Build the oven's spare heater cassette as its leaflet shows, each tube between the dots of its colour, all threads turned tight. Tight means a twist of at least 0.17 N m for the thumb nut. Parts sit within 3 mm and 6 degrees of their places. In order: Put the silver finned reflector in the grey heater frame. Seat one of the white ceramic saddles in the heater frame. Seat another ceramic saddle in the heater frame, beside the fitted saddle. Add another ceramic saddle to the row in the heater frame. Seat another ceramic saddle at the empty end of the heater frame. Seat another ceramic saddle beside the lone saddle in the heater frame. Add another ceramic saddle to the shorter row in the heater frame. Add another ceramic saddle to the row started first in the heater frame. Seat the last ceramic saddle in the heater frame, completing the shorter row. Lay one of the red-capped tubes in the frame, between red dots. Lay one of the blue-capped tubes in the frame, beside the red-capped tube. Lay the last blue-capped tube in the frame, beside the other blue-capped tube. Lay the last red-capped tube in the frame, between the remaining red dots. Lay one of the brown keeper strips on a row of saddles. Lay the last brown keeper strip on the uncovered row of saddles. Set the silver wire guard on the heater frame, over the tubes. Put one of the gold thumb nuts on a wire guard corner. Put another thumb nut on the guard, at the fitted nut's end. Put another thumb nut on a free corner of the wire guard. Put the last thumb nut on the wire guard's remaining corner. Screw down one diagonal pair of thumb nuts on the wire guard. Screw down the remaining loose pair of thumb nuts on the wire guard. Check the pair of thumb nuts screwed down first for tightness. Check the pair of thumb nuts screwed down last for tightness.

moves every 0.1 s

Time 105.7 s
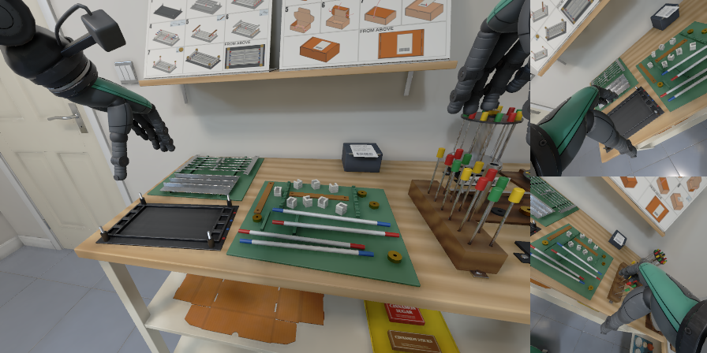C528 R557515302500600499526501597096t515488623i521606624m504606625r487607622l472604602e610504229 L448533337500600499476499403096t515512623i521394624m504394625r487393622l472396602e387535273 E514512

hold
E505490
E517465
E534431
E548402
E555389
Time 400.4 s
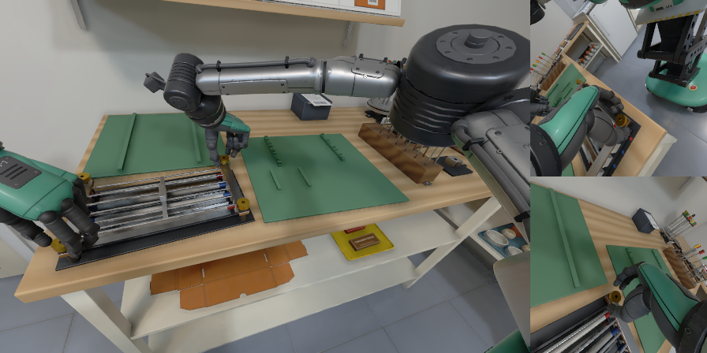C540 R486577359500600500551500586036t514521625i524572625m506572625r490541562l478540556e552514307 L433576296499600500401499511037t515480625i524428626m507427625r490459563l478460555e384528225 E478525

R499500499500445500500i500501500l500500502 L500499501501444500500r500500502
R499500499500446500500r500500502e547505496 L500500501501445500500r500500502l501500502e490497457
R499500499499447500500r500500502 L500499501501446500500r500500502
R500500499499449501500r500500502l501500501 L500499500502448500500l500500502
R500501500499451501500r500500502e528514496 L500499500502450500500l500500502
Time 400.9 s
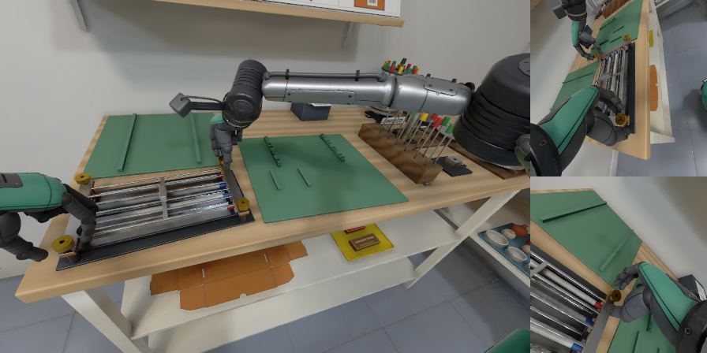C540 R485577359501600500451500587037t515521625i524573625m506573625r490541565l478540559e574517306 L433577297499600500442499419037t515479625i524428625m507427625r490460566l478460558e379526205 E478525

R500501500499452501500 L501499500501452499500
R499500500499453501500l500499501 L500499501500453499500e501491503
R500500500499453501500 L500500501500454500500
R499499500499452501500e491532507 L499500501500452500500
R500499500499449500500 L499500501501449500500
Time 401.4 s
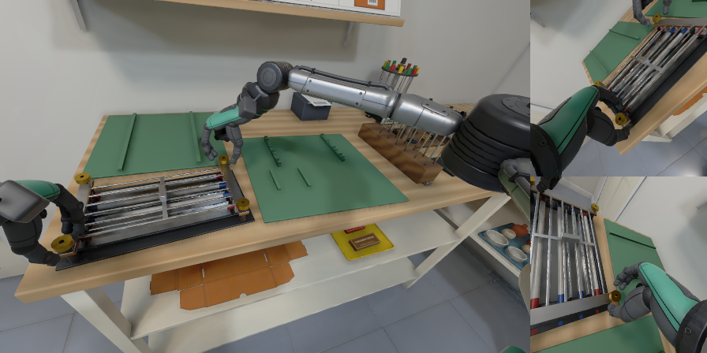C540 R485577359500600500402500522037t515521625i524573625m506573625r490541566l478539560e578527307 L433577297501600500522500402037t515479625i524428625m507427625r490460566l478460559e380522208 E478525

R501501499499446500500 L498500501500446500500e513482546
R500500499499445501500t500502500i500499500m500499500 L499500500500446500500t500498500i500501500m500501500
R500500499500456501500i500499500 L499500500500456501500t500497500
R500501499500471500500t501508498i500497499m500497499r500500499l500500499 L499501500499470501500t500492499i499504500m500504499r500500499l501500499
R500501499500485499500t500502500i500497500m500497500r500499500 L500501500499484501500t500498500i500502500m500503500r499500500l500501500
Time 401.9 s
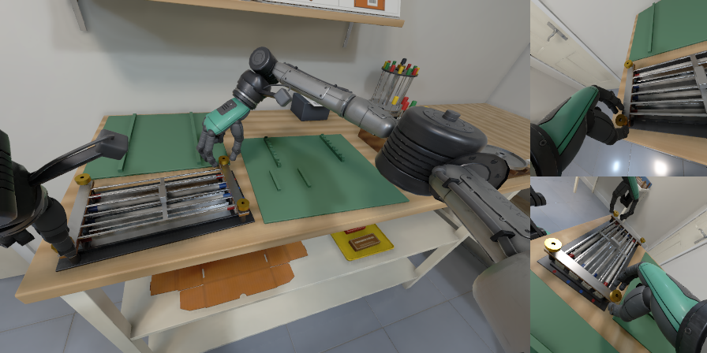C540 R485578358500600500413500451031t515525624i524571625m506571625r490540566l478539559e559534310 L432577297500600501582500442030t515475624i523430625m507430625r490460566l479460559e387517227 E478525

R500500499500493500500t500505499i500498500m500498500 L500501499t500494499i500503499m500503499r500500499
Rt499497501i500502501m500501501r500500501l501500500 L500501499499498500500t500501500i501500500m500501500r500500501e502495503
Rt500501500i500501500m500499500 Le501496500
Rt500498500i500499500m500500501 L500499500500500500500t500503500
Rt500499500m500499500 Lt500501500
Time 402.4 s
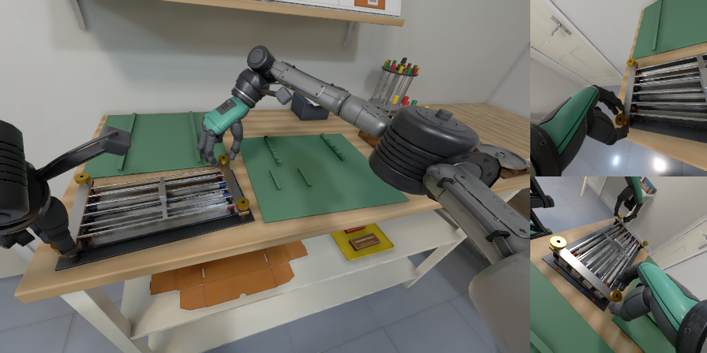C540 R485577358500600500415500448030t515525624i524570625m506569626r490540566l479539559e556534310 L432577297500600500583500445030t515476624i524431625m507431625r490460566l478461559e388515229 E478525

Rt500500501i500499500m500499500 Li499501500
Rt500506500i500495500m500494499 L501500500500498500500t500493500i499507500m500506500
R500500501t500510500i500490500m500495500 L501500500500495500500t500494500i500506500m500505500
Rt500506500i500490500m500495500 L501500500500493500500t501494499i500503499m500503499r500500499
Rt500499500i500495500m500496500 L500499500500492500500t502488496i499504498m499503498r500500497l501499498
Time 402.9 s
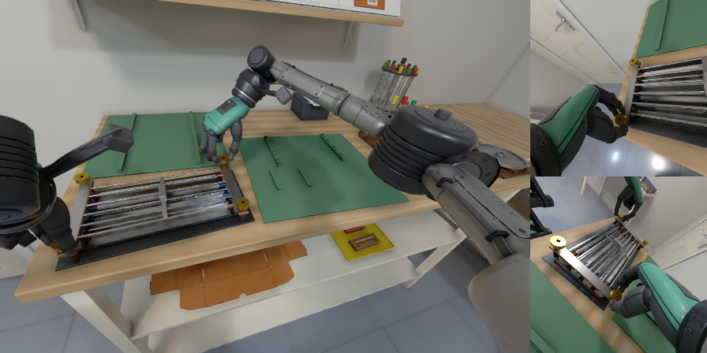C540 R485577359500600500415500448019t515529625i524562626m506564625r490540566l479539559e556534311 L433577297500600500587500451021t514472624i524436625m507436624r490460566l478461559e389515231 E478525

Ri500500499m500495500 L499500501500494500500t503481493i499507497m499506497l501499497
R499500500t500508498i499497499m500498499r500500499 L499499501r500500497
Rt501518495i499494498m500496498r500500497l500501498 Lt502481494i499507498m500506498r500500497l501500498
R500500500500501500500t501520494i499493498m500496497l500500497 L499499501500501500500r500500497l501500498
R499500500500516499500i499493498m500495498r500500497 L499499501500516500500r500500497l500500498
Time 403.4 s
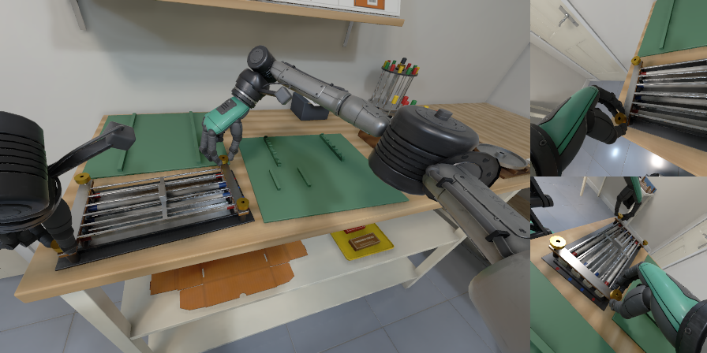C540 R485577359500600500414500450016t516530624i524561625m507563625r490540564l479539557e556534311 L433577297500600500588500452017t514470623i523438624m506438623r490460561l479460555e390515232 E478525

R499500500500537499500t501518494i499492497m499493497r500500497l501500498 L500499501500538500500r500500497l500500498
R499500500501550500500t501520494i498491497m499492497l501501498e552494493 L500499501500552500500l500500498e478510452
R499500500501553501500t501521493i498490497r500500497l501501498 L500499501501556500500r500499497l500499498
R499500501500552501500t502522492m500491496r500500497l500500498 L501499501501554500500
R499500501500550501500l500500498e521482493 L501499500501552500500
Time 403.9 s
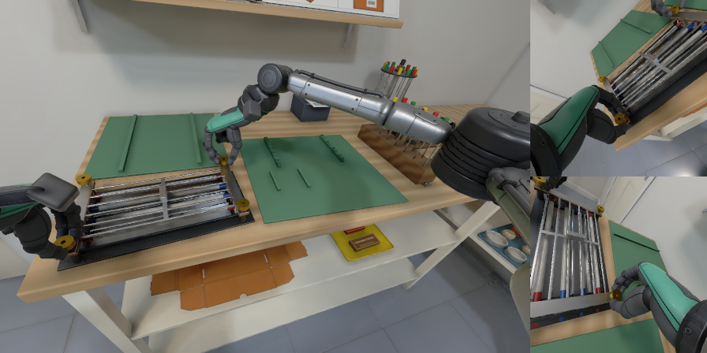C540 R485578359501600500403501524016t515531624i524560625m506563625r491540560l479540554e577531308 L433578297500600499528499404017t514470623i523438624m506438623r490459558l479460553e381522212 E478525

R499500502500549500500r499500497l500500498 L501499500500551500500r500499499l500499499
R500500502500548500500l500501498 L501499500500549499500e497507482
R500500502501547500500e492494502 L501499500500548499500
R500500502501547500500m499492497r500501499l500501499 L501499500501548500500r499499499l500499499
R501500502500547500500 L502500500501548500500
